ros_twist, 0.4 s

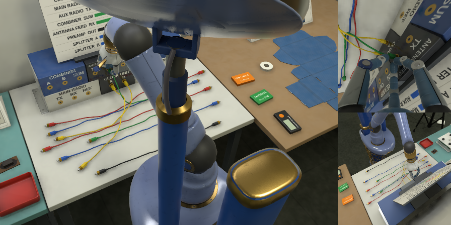R 639 24 155, 44 -1 -90, 90 0 44, 8, tips 0 -23 150, 7 1 144, -6 1 144. Base. Camera -390 350 1024, 59 -34 -73, -49 -87 2

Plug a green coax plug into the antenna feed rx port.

twist: {linear: {x: 0.006, y: 0.001, z: 0.001}, angular: {x: 0.00, y: -0.01, z: 0.00}}
gripper: {position: 0.000}
thumb: {thumb_x: 0.000, thumb_y: 0.000, thumb_z: 0.000}
index: {index_x: 0.000, index_y: 0.000, index_z: 0.000}
middle: {middle_x: 0.000, middle_y: 0.000, middle_z: 0.000}
cmd_vel: {linear: {x: 0.000, y: 0.000}, angular: {z: 0.000}}
